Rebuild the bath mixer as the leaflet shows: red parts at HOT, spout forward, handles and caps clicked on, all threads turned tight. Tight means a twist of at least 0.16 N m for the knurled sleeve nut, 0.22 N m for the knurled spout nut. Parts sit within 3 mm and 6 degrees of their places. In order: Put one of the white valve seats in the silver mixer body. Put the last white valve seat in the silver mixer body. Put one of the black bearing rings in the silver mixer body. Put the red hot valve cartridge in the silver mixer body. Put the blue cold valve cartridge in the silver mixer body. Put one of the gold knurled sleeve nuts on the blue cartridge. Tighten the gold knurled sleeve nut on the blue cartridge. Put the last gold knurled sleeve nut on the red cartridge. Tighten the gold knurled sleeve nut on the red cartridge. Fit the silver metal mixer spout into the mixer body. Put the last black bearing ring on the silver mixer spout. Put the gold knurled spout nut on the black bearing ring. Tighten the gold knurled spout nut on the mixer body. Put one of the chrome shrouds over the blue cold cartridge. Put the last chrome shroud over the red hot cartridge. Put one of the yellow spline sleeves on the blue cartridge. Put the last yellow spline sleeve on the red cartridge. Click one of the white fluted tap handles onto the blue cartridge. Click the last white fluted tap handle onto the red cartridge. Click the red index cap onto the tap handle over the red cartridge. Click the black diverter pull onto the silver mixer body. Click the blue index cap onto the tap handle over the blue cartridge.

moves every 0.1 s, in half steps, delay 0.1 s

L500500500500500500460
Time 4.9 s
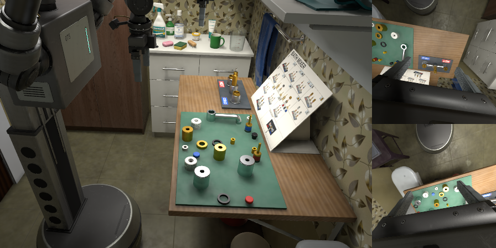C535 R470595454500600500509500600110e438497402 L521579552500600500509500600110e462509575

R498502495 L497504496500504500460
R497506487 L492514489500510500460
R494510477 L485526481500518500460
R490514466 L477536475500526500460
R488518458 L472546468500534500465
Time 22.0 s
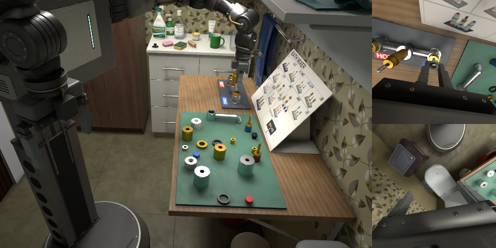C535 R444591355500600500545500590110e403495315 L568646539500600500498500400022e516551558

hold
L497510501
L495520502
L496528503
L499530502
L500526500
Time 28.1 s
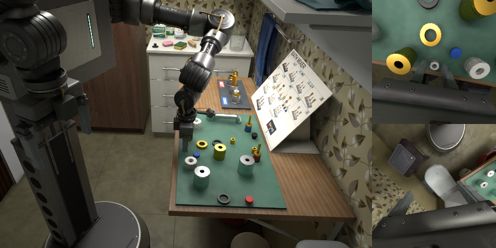C535 R444591355500600500545500590110e403495315 L507666447499600500499500400038e532569494

L500498500500500500475
hold
hold
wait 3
L500498500
L500486500
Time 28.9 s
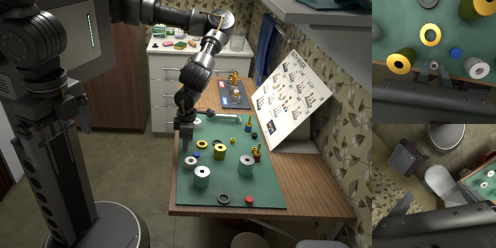C535 R444591355500600500545500590110e403495315 L507666447500600500499500400022e532569494

L501470503
L509456509
L520450514
L533454523
L544462533
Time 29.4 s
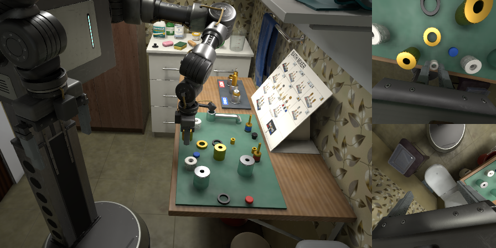C535 R444591355500600500545500590110e403495315 L508659448500600500499500400022e533563497

L556472549500500500500
L566480560
L568490577
L569496589e487486597
L565500598e483486599
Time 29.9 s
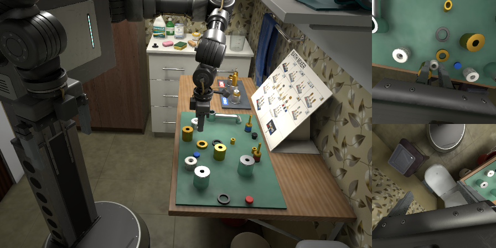C535 R444591355500600500545500590110e403495315 L522652461500600500498500400022e533557514

L560500602e477488598
L554500606
L548498609
L541500615
L534496614
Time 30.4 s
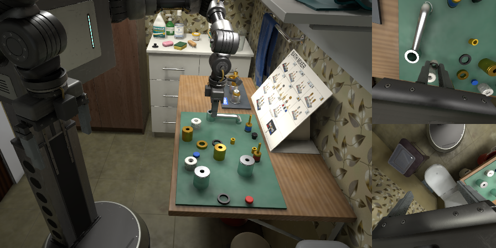C535 R444591355500600500545500590110e403495315 L536652486499600500498500400022e527554539

L529494616
L525490614e450492580
L522488616e447492574
L520486615e447492569
L515484615
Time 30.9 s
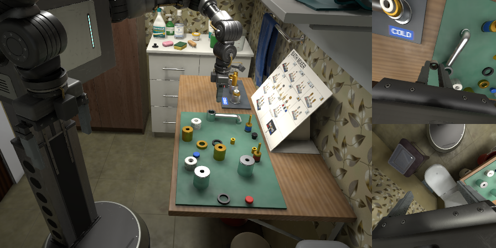C535 R444591355500600500545500590110e403495315 L544650515500600500498500400022e514553560

L515482615
L515480615
L518478615
L523478615
L526478612501500498500
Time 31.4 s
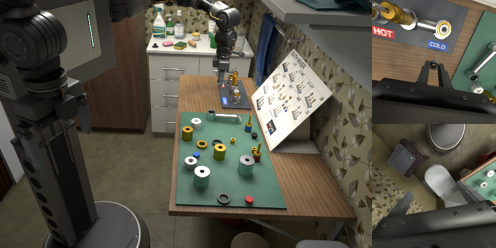C535 R444591355500600500545500590110e403495315 L547646543499600500499500400022e501553574

L532482606
L537488599
L545494588
L552502578
L555510568e550496454
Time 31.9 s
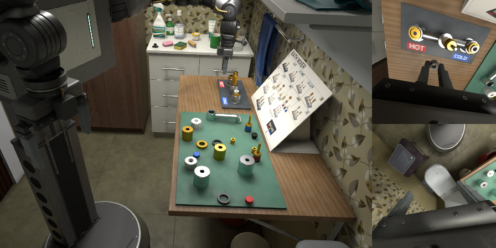C535 R444591355500600500545500590110e403495315 L555642569500600499499499400022e499554576

L553514558e560500443
Re497502501 L547516544e557510441
L537516532
L524510519
L513502509
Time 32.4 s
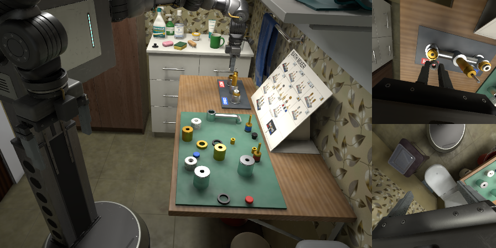C535 R444592355500600500545500590110e403495315 L567645583500600499499499400022e511555564

hold
hold
hold
hold
hold
hold
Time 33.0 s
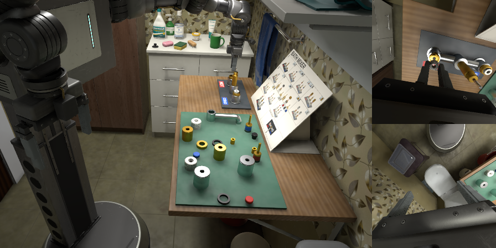C535 R444591355500600500545500590110e403495315 L569646584500600500499500400022e514557561

hold
L500510500
L500522500
L500532500
L500532500
L500528500
L500520500
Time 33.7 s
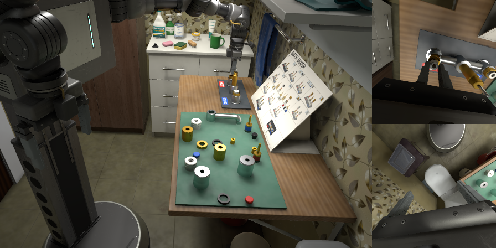C535 R444591355500600500545500590110e403495315 L569651584500600500498500400022e514560560

L500510500
hold
hold
L500502500
L500506500500502500513
hold
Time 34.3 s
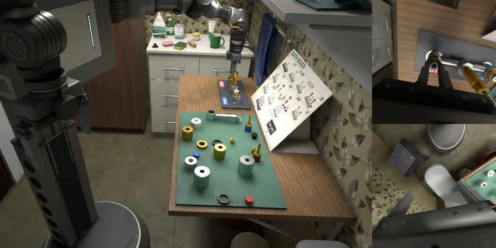C535 R444591355500600500545500590110e403495315 L569654584500600500499500400022e515562559

L500502500500500500500
hold
L498496499
L496484496
L488470487
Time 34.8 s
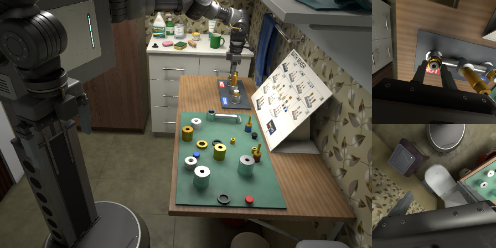C535 R444591355500600500545500590110e403495315 L569655584500600500498500400035e515562559

L478466473
L464466460
L452476440
L445484423
L445492409
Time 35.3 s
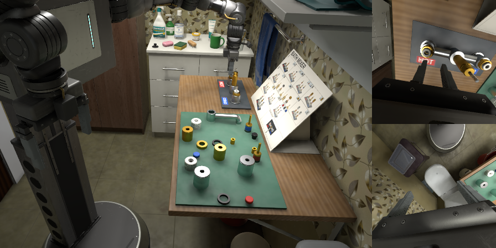C535 R444591355500600500545500590110e403495315 L562648576500600500498500400035e505555570

L448498400
L451504392
L456508388499500502519
L461510386
L468510385e534494472
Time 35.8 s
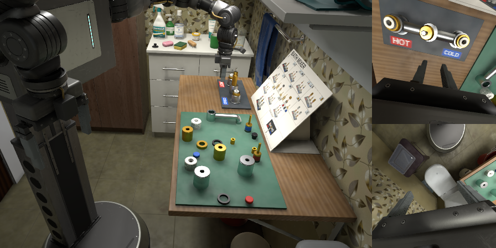C535 R444591355500600500545500590110e403495315 L550647552501600501498501400035e499555576

L473512385e541492463
R500500500 L476510383
L478510384
L483508384
L485510385499498502500
